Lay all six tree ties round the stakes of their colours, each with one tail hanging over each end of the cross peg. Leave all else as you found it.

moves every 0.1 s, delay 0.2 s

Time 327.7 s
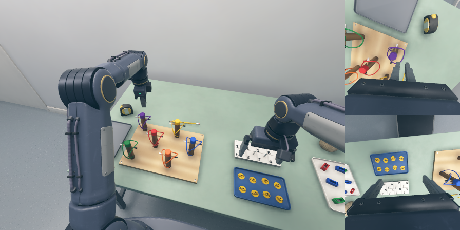C546 R571623322500600500403500524110e579533251 L463630396500600500497500600018e452552323 E514546

L509470452499500500540
L510471453499500500540
L510471453499500500540
L508474459499500500537
L507479466
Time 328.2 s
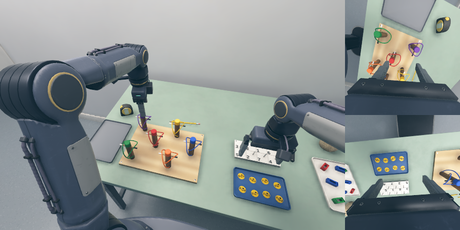C546 R571624323500600500403500524110e579533251 L468615373500600501496499600081e447537302 E514546

L504486478
L502492487
L501497495500500500500
hold
hold
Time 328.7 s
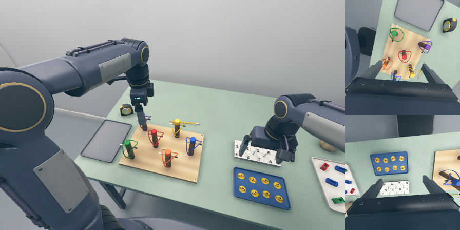C546 R571624323500600500403500524110e579533251 L470607361500600500496500600110e441533290 E514546

hold
hold
hold
hold
hold
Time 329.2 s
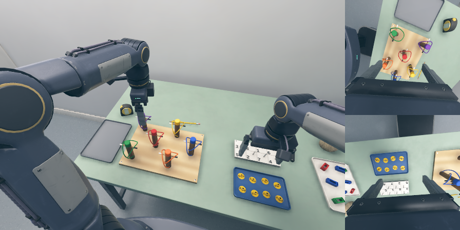C546 R571624323500600500403500524110e579533251 L470607360500600500496500600110e441533289 E514546

hold
hold
hold
hold
hold
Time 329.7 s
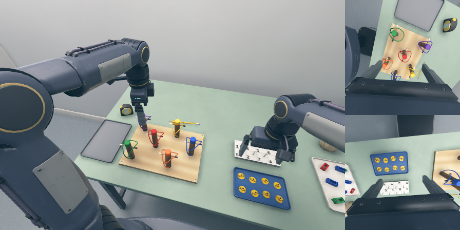C546 R571624323500600500403500524110e579533251 L470607360500600500496500600110e441533289 E514546

done
